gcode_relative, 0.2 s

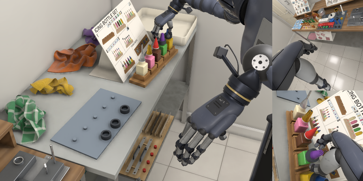R 62 -720 142, 0 0 -100, 100 -5 0, 47, tips 14 15 124, 24 78 125, 7 77 125, -10 40 66, -21 39 60. L 498 201 437, 0 0 -100, -100 0 0, 96, tips 15 12 123, 21 -106 124, 4 -106 125, -13 -107 122, -28 -104 102. Camera 856 610 997, -34 -71 -62, -90 44 0

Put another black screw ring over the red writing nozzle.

T1 G91 G1 X0.1 Y0.0 Z0.0 A0.0 B0.0 C0.0 S47.4
T2 G91 G1 X0.0 Y0.1 Z0.0
